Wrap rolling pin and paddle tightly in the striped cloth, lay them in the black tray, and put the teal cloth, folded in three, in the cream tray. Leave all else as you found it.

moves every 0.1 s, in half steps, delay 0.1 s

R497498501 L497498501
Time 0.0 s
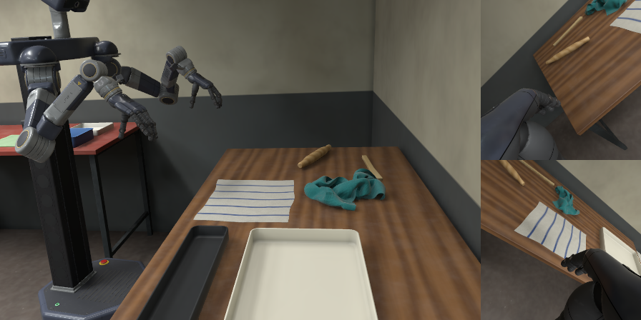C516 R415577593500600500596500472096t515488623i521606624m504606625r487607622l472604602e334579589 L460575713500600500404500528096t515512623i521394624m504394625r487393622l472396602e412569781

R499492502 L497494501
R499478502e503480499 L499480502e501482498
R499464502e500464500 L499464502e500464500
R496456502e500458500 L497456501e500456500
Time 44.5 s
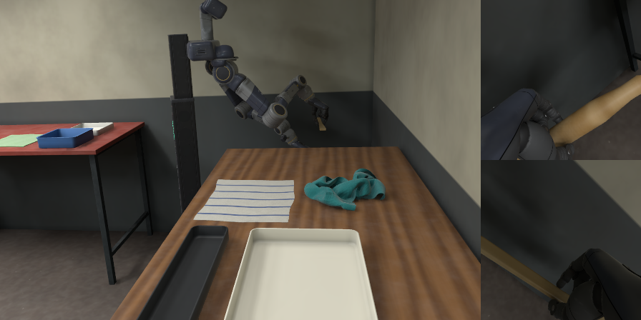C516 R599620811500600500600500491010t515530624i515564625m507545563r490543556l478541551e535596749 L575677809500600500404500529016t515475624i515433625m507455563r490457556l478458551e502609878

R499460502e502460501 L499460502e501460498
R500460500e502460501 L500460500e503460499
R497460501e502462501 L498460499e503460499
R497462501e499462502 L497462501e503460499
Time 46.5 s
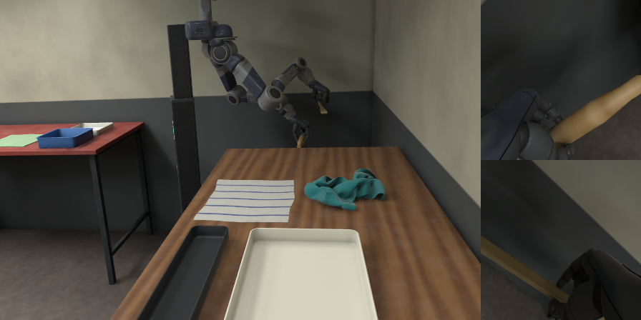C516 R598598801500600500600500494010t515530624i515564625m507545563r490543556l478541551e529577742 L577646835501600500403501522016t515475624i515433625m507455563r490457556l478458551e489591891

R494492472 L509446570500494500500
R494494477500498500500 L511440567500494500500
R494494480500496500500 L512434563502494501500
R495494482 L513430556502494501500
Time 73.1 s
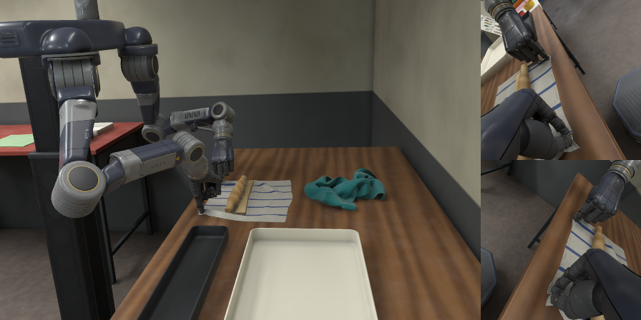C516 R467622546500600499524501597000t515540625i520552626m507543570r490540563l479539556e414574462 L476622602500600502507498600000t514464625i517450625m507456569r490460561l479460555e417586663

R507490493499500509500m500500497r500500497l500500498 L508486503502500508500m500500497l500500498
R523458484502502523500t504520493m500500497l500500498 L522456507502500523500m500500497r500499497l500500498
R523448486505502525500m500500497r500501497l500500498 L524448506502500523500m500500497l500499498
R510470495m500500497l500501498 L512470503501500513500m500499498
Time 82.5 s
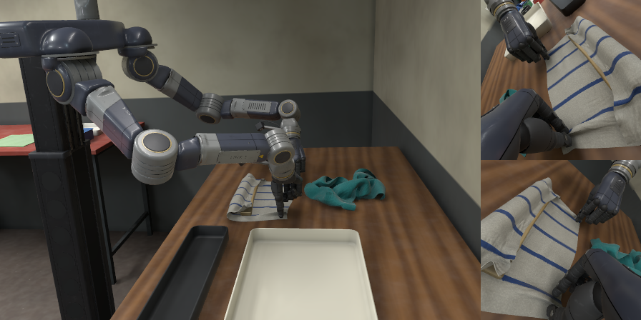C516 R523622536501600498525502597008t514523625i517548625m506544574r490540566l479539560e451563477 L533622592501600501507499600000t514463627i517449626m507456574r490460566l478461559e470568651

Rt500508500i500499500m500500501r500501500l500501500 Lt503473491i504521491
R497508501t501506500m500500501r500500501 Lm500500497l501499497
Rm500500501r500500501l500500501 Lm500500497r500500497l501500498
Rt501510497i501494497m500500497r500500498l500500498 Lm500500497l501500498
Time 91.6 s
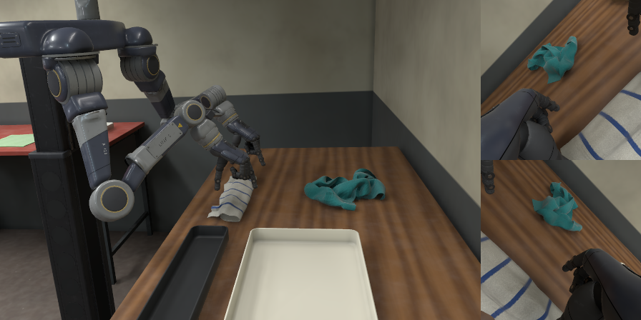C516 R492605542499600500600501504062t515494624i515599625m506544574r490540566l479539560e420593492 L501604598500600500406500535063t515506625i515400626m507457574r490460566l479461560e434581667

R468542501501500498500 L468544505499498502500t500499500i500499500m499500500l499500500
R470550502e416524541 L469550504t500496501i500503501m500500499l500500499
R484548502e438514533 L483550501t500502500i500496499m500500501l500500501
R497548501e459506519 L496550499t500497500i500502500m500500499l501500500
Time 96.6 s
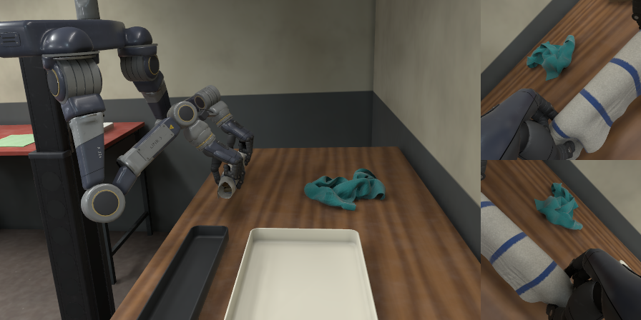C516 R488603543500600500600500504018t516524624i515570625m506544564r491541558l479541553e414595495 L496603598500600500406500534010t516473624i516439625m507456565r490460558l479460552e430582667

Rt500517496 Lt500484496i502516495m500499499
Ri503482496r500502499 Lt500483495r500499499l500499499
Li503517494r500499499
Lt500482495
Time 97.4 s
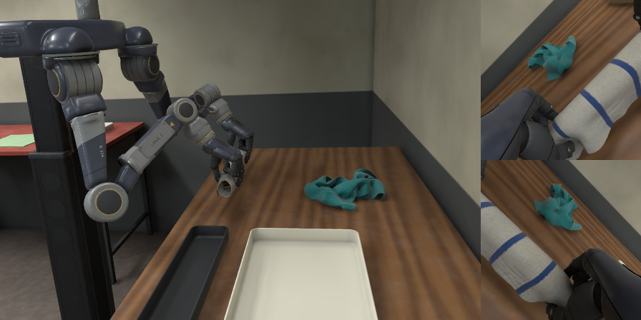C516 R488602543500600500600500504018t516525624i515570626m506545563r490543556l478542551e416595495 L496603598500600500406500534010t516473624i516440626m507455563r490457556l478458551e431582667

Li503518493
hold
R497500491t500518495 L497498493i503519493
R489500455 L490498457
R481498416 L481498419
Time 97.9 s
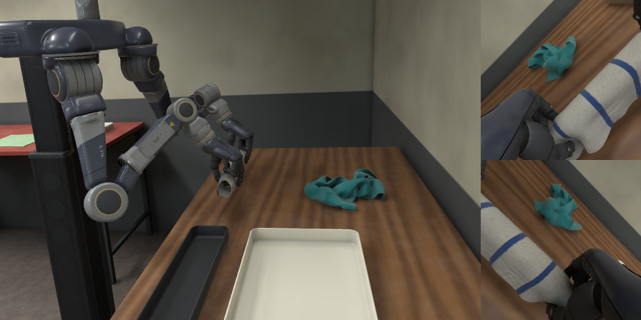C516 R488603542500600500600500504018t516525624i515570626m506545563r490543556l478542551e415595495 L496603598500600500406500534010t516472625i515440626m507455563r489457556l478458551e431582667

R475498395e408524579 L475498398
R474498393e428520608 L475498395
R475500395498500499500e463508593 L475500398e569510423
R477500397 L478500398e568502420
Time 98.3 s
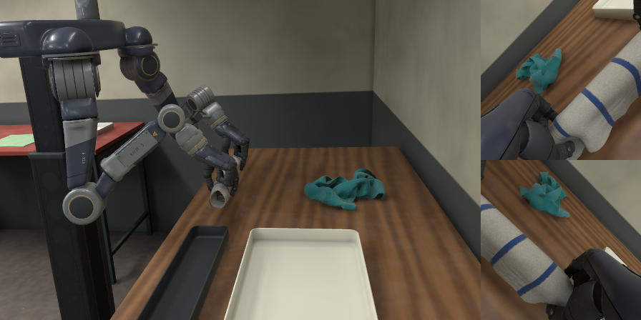C516 R483602521500600501600500504018t516525624i515571626m506545563r490543556l478542551e397599511 L492602577499600500406499534010t516472625i515440626m507455563r489457556l478458551e444587653

R476500394 L479498396e566494417
R475500391 L476498394e561486413
R474500393 L475498395e554482409
R473498394 L477498397e548478407
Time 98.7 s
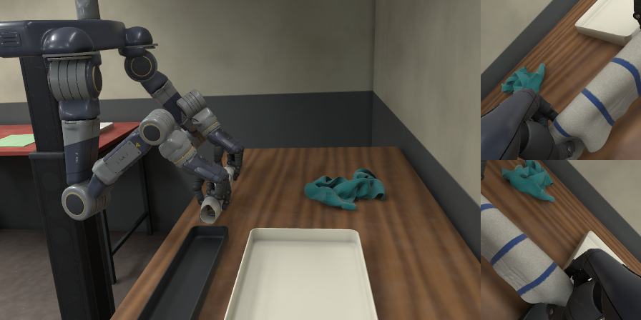C516 R479603498500600500600500504018t516525624i515571626m506545563r490543556l478542551e396599515 L487603554499600500406499534010t516472625i515440626m507455563r489457556l478458551e459585634

R476498394 L477498397e538474405
R478498395 L477498397e529470404
R477498397 L478498398e519468405
R477498397 L478498398e509466406
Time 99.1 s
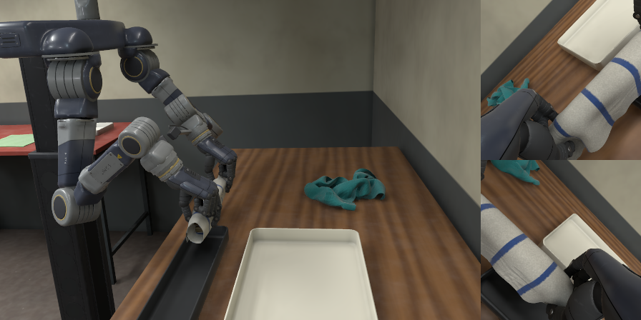C516 R474603475500600500600500504018t516525624i515571626m506545563r490543556l478542551e394598501 L482603531500600500406499534010t516472625i515440626m507455563r489457556l478458551e467580612

R477498397 L475498398e501462407
R477498397 L475498398e493460407
R475498398 L478496398e485458409
R475498398 L480496399e475456410
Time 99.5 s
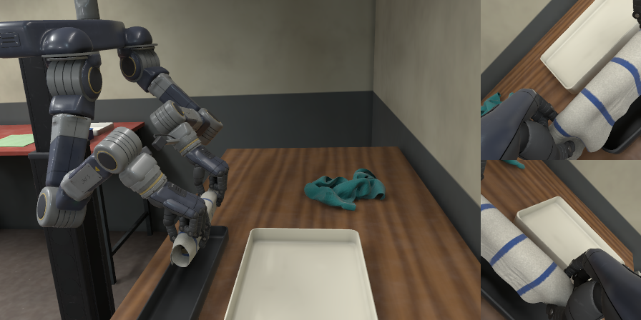C516 R468603448500600500600500504018t516525624i515571626m506545563r490543556l478542551e391591483 L477603504500600501406499534010t516472625i515440626m507455563r489457556l478458551e467569586

R475498398 L479496400e465452411
R478498402 L478496405e457452415
R485496438 L486496441e470468447
L495496482
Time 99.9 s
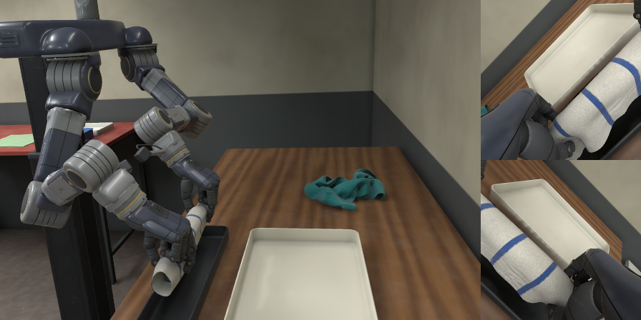C516 R463603426500600501600500504018t517525624i515571626m506545563r490543556l478542551e390584472 L472603482500600501406499534010t517472625i515440626m507455563r489457556l478458551e459560569

R499496504 L502498504498500499500
hold
hold
hold
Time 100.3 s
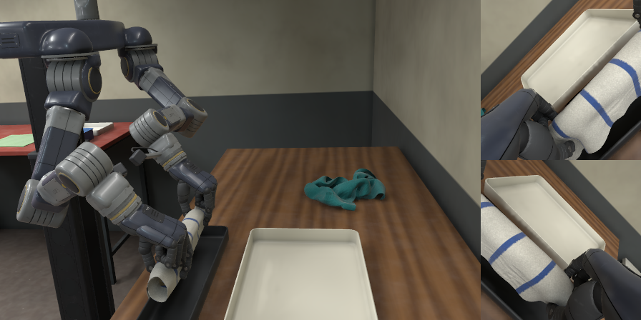C516 R463603426500600500600500504018t516525624i515571626m506545563r490543556l478542551e390584472 L472603482500600500406500534010t517472625i515440626m507455563r489457556l478458551e459560569

R499532497 L502528497
R502560497499502502500 L505558496498502499500
R502562501 L503564499
R498548503e497508515 L501550503
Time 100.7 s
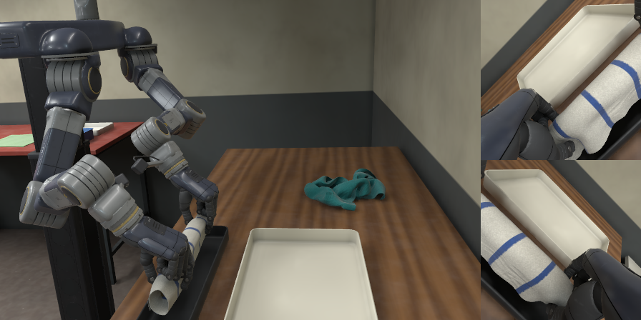C516 R464610425500600500600500503018t516525624i515570626m506545563r490543556l478542551e391586475 L473609481500600500406500535010t516472625i515440626m507455563r489457556l478458551e457562569

R498526503 L498526503
R498506503 L498506503
hold
hold
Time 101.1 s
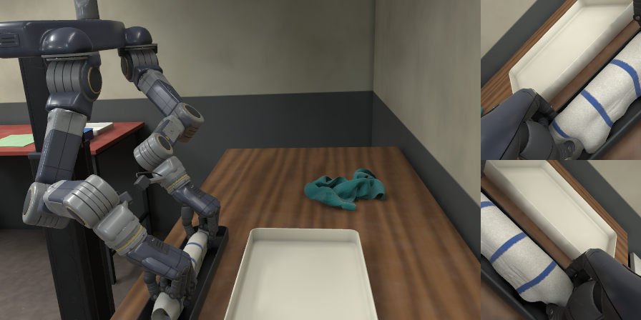C516 R464617425500600500600500503018t516525624i515571626m506545563r490543556l478542551e390587477 L473617481500600500406500535010t516472625i515440626m507455563r489457556l478458551e456564570

hold
hold
R498496503 L498496503
R498494506 L497496505
hold
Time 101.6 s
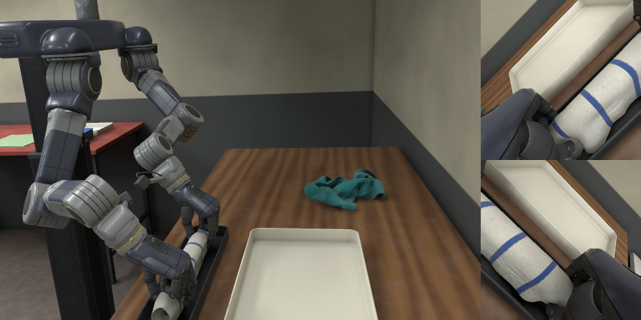C516 R464617425500600499600500503018t516525624i515570626m506545563r490543556l478542551e390587477 L473616481500600500406500535010t516472625i515440626m507455563r489457556l478458551e456564570

hold
hold
R499498502
R499502502500498500500 L497502501
R497506501 L497506501
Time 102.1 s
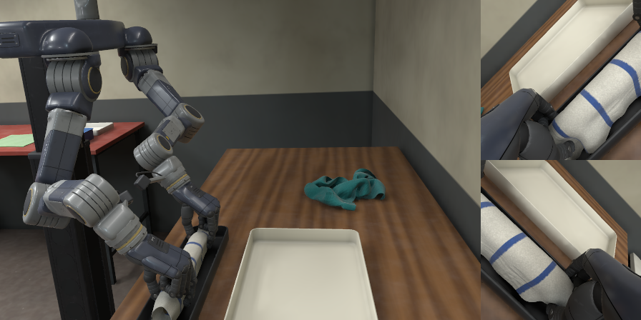C516 R464617425500600500600500503018t516525624i514570626m506545563r490543556l478542551e390587477 L473617481500600500406500535010t516472625i515440626m507455563r489457556l478458551e456564570

R497506501 L497506501
R497506501501498498500 L497506501
R499508502 L497508501500498500500
R499508502 L497508501
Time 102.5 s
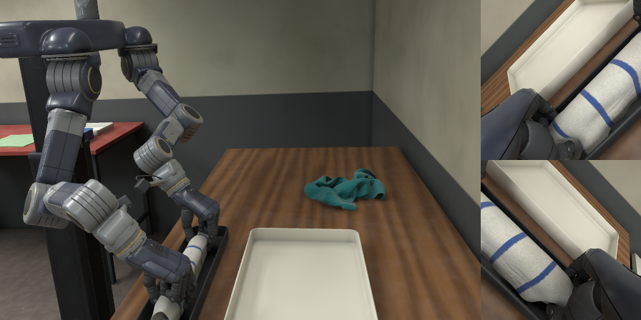C516 R463619425500600500600500504018t516525624i514570626m506545563r490543556l478542551e390587478 L473619481500600500406500534010t516472625i515440626m507455563r489457556l478458551e455564570

R499506502 L497506501500500500500
R499504502 L497506501
R498502503
hold
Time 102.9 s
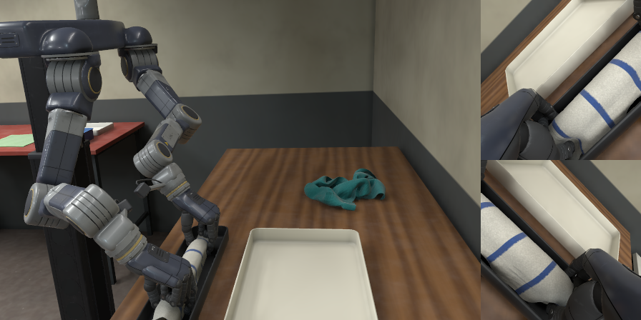C516 R464620424500600500600500504018t516525624i514570626m506545563r490543556l478542551e391588478 L472621480500600500406500534010t516472625i515440626m507455563r489457556l478458551e454564569

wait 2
Rt500514496i503484496m500500501r500500501l500500501 Lt500485496i502514495m500500501r500501501l500500501
Rt499505499i501494499m500499505r500497503l501499504 Lt500496498i501501498m500502504r501503503l501501503
Rt499496500i501502500m500499508r500498506l501498507 Lt499507500i500488500m500501506r500502508l501502507
Rt499494500i501505500m500500507 Lt499510500i499485500m499501509r500501505l501502505
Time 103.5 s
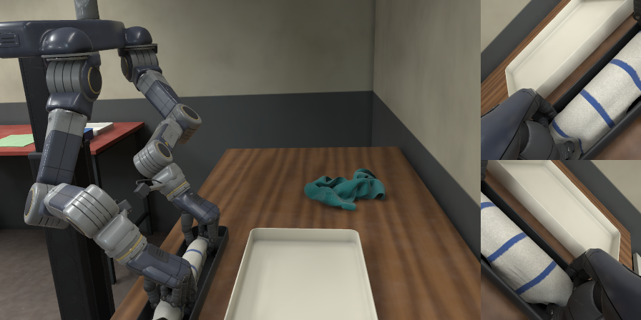C516 R464621425500600500600500504018t516524624i515571626m506544567r490541559l479540555e391588478 L472621480500600500406500534011t516473624i516437625m507457566r490459559l479460554e454564569

Rt499493500i501505500m500500502r500500503 Lt499511500i499485500r500500503
R497498501i500504500m500500502r500500502l500499502 Lt500506500i500493500m500500505r500500502l500500502
Rt500498500m500499504r500500502 Lt500502500i500498500
Rr500500502 Lt500501500m500499503r500500502
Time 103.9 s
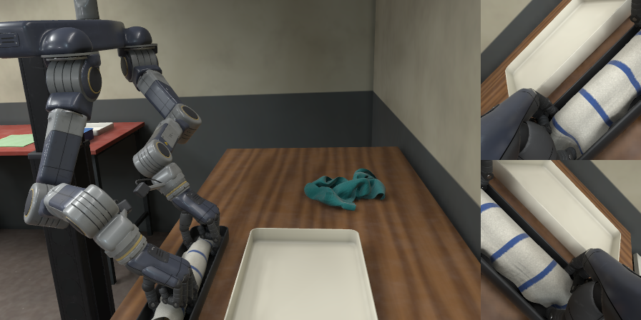C516 R463621425500600500600500504025t515520624i516575626m506544571r490540563l479539559e391588478 L472620480500600500406500534025t515481624i515426625m506457572r490459563l479461557e454564569

R499480502t499496501i499503500r500500502l500500501 L498484503t500503500i499497500m500499503r500500502l500500501
R497456501i499504500r500500502 L498458503i499496500
R499438502t500497500 L499438502i500498500
R499430502t500501500i500499500 L499428504t500499500i500501500m500500499l501500501e519474493
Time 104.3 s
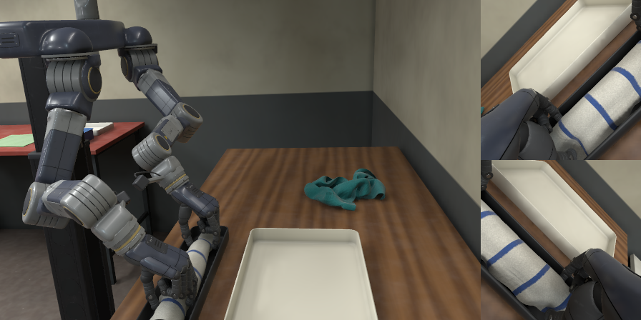C516 R463614424500600500600500504029t515516625i515578626m506543574r490540565l478539560e391587477 L472614480500600500406500534029t515483624i515423625m506456575r490459565l478461559e455564569

R501420498 L500418507t501495500i501505500l501500500
R503410492t500503500e500462452 L505410510t500499500i500501500l501500501
R505406489t500504499i500496499 L508408513t500497500i500503500
R503408488t500501500i500498500 L510408514t500500501i500501500
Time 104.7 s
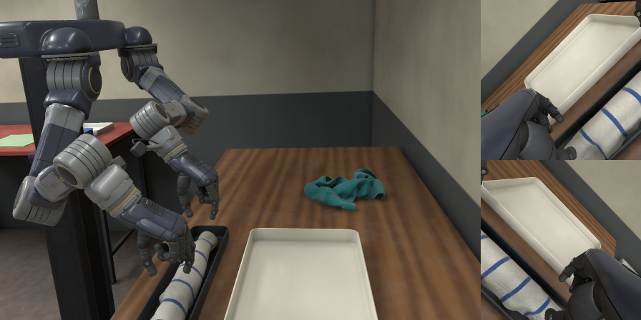C516 R464596423500600500600500504027t515518625i515576626m506543574r490540566l478539560e391581469 L473596482500600500406500534026t515481624i515425625m506456574r490459566l479461559e460558569

R503434492t500504499i500496499m500500499 L505434510t500499500i500501500
R501472498t500499500i500500501m500501500 L501474506
Rm500501500
Ri500501500 Lt500501500
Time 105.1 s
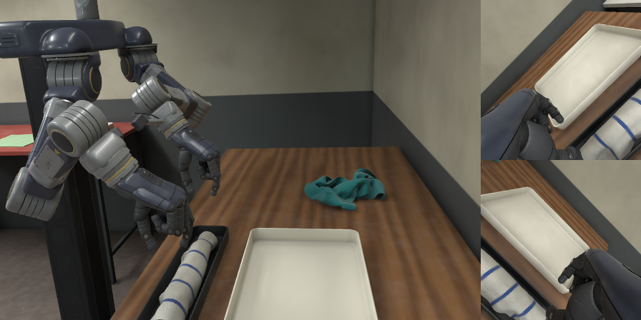C516 R465585421500600500600500504025t515520624i515575626m506544574r490540566l478539560e392575462 L475585483500600500406500534024t515480624i515426625m506456574r490459566l479461560e462554568

hold
Rm500499500 L498498503
hold
R496500502
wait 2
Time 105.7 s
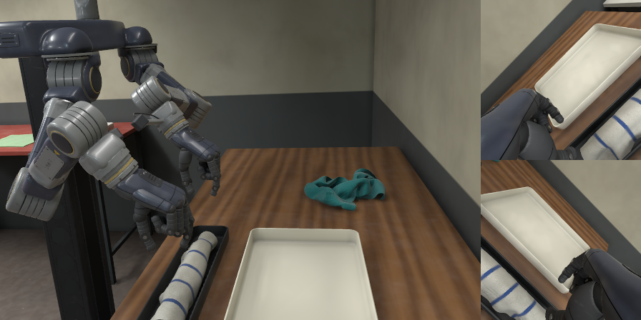C516 R465585421500600500600500504025t515519624i515574625m506543574r490540566l478539560e392575462 L475585483500600500406500534025t515481624i515426625m506456574r490459566l479461560e462554568

R512498555 L511498553
R526498607 L524498606e552544581
R531496628e504538538 L530500629e551548598
R530496627e508530536 L530500629e537546598
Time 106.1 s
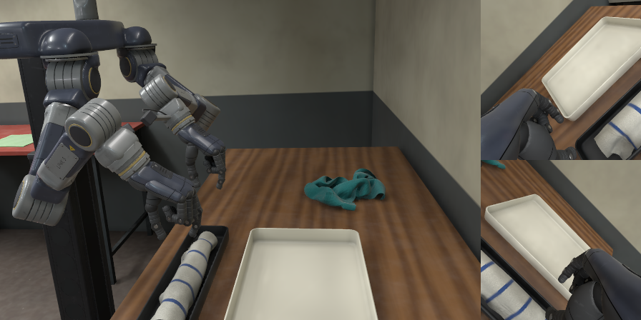C516 R468586436500600500600500504025t515519624i515574625m506543574r490540566l478539560e393579466 L478585497500600499406501534025t515481624i515426625m506456574r490459566l479461560e468559577

R526498622500502500500e513528535 L529500624e525542597
R525498619 L527500620e517540599
R527498620 L526500622502502501500e507538603
R529498621 L529498624e498536606
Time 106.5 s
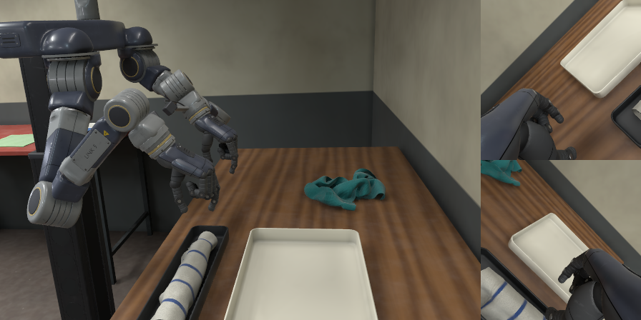C516 R476585466500600500600500503025t515519624i515574625m506543574r490540566l478539560e396587476 L486585528500600499406500535025t515481624i515426625m506456574r490459566l479461560e474571606

R530498622 L530498627e487532604
R530498622 L528500626e476530603
R528498623 L528500623e465528601
R526498622 L527500620e454526597
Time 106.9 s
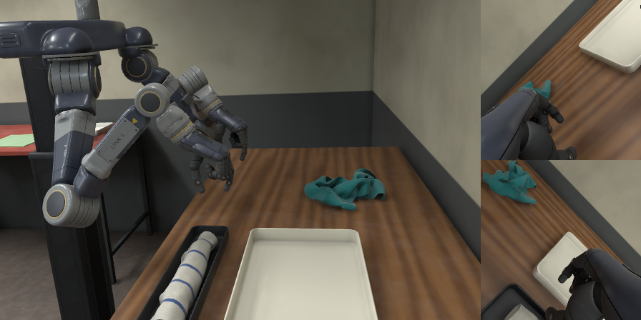C516 R482585490500600500600500503025t515519624i515574625m506543574r490540566l478539560e402589478 L492585552500600499406500535025t515481624i515426625m506456574r490459566l479461560e471577624

R527500620 L527500620e444524590
R530500619 L529498621e437522583
R529498621 L530500622e430518574
R525498612 L527500613
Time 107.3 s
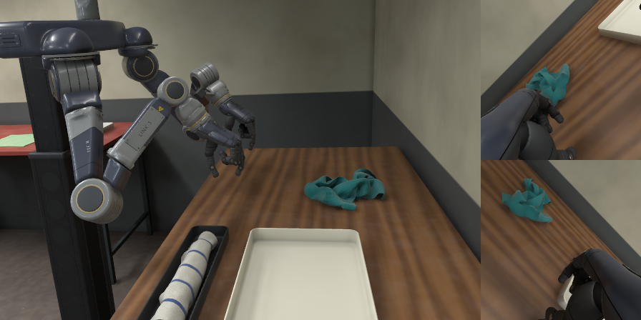C516 R489585517500600500600500503025t515519624i515574625m506543574r490540566l478539560e416587479 L498585579500600499406500535025t515481624i515426625m506456574r490459566l479461560e458583644

R515498569 L515500569
L504498524
R497500498
hold
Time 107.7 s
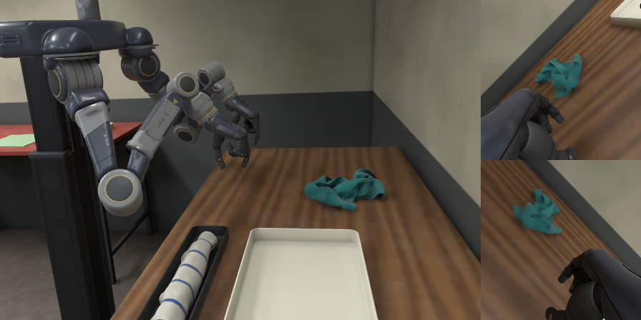C516 R491585530500600499600500503025t515519624i515574625m506543574r490540566l478539560e429585482 L501585591499600499406500535025t515481624i515426625m506456574r490459566l479461560e448585652

hold
R499498502
L497502501
L498502499
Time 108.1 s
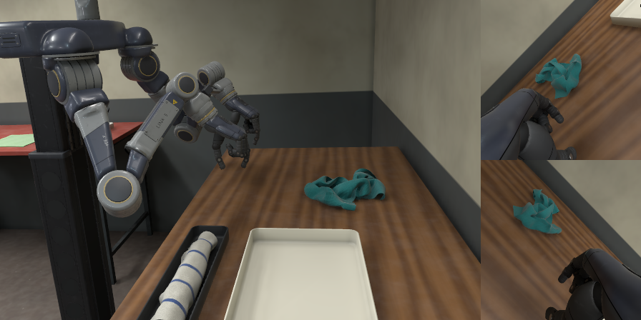C516 R491585530500600500600500503025t515519624i515574625m506543574r490540566l478539560e429585482 L501585591499600500406500535025t515481624i515426625m506456574r490459566l479461560e448585652

hold
hold
hold
hold
B503503500
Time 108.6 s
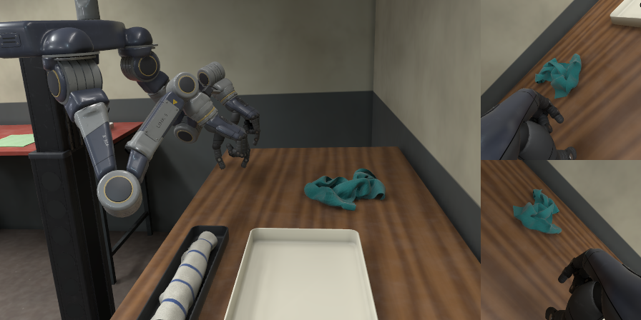C516 R491585529500600500600500503025t515519624i515574625m506543574r490540566l478539560e429585482 L501585591499600500406500535025t515481624i515426625m506456574r490459566l479461560e448585652

B513510499
B526519498
B536525498
B539527498
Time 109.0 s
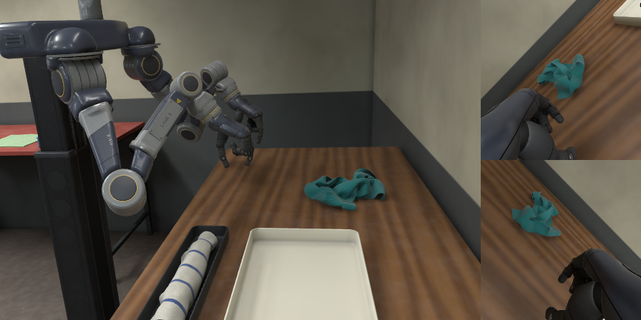C516 R496584531501600500600499503025t515519624i515574625m506543574r490540566l478539560e435585485 L506585593500600500406500535025t515481624i515426625m506456574r490459566l479461560e455585655

B534524498
B524517499
R484494495501502498500 B510508500
hold
